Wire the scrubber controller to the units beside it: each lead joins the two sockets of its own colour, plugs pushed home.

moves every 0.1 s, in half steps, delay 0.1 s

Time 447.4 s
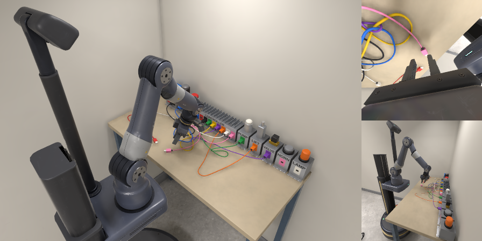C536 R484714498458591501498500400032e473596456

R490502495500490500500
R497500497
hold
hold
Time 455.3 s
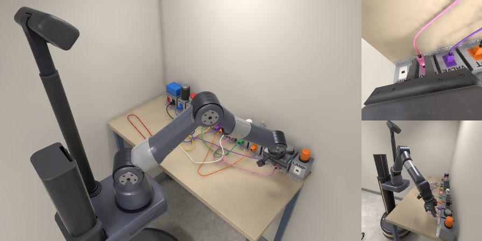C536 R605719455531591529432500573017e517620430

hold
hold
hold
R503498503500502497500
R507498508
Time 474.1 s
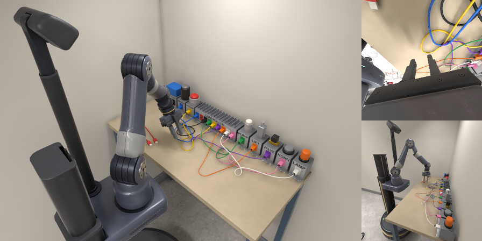C536 R486711507530590469572500570032e454599469

R393512551501538502500
R406510545501534502500
R422510536501526502500
R449506524501518502500
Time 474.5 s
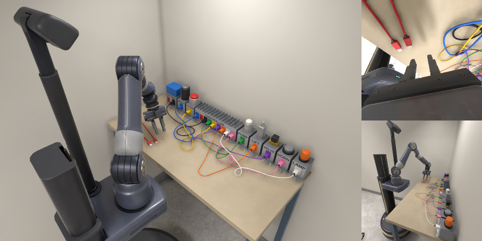C536 R464713518522590463587499550032e447605478

R471504512501510502500
R490500506501504502500
hold
hold
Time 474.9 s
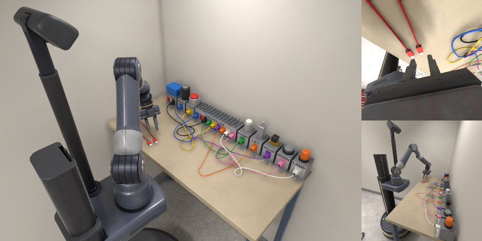C536 R459714521519590462590499544032e446606479

hold
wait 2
R503500497
R505500496
hold
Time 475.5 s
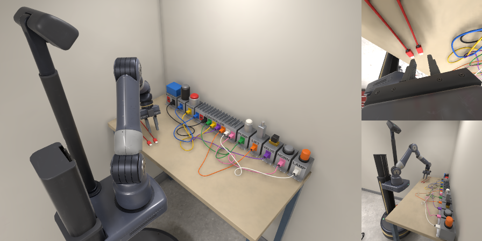C536 R459714521519591462590500544032e446606479

hold
hold
R502508490500500500494
R501520483
R503534482
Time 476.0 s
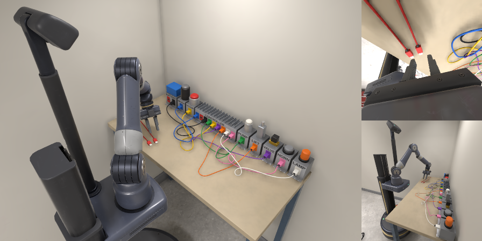C536 R459716519519591462590500544026e446606480

R502542487
R503542492
R502536496501500502500
R500526497
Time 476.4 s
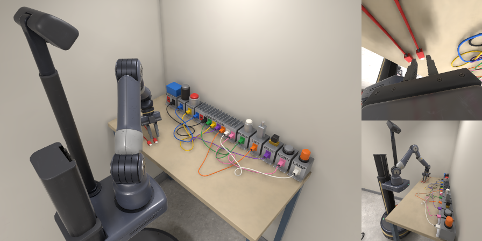C536 R460724517519590462590500544026e446610483

R499516498
R499508498
hold
hold
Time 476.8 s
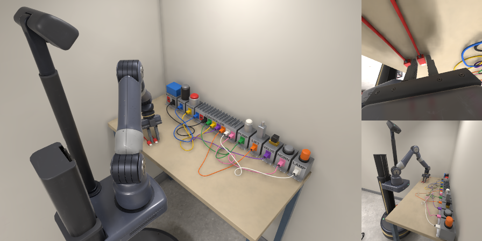C536 R460728518518591462590500544026e446611485

R502498499500500500474
hold
hold
R500498497
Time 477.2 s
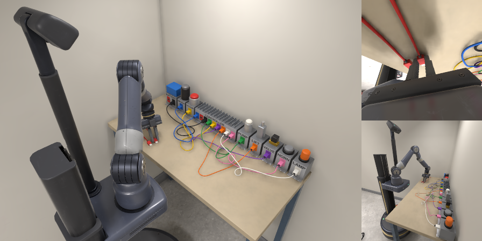C536 R460728518519591462590500544017e447611485

hold
hold
R502486499
R500468500
R501444504
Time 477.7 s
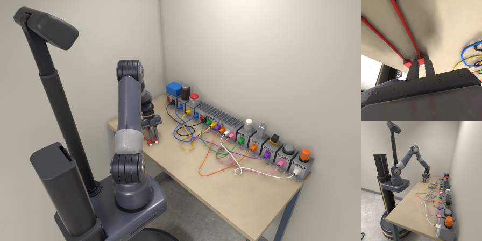C536 R460726518519591462590500544017e446609483

R501430513500494500500
R503434537500472500500
R506450561500452500500
R508464576499442498500
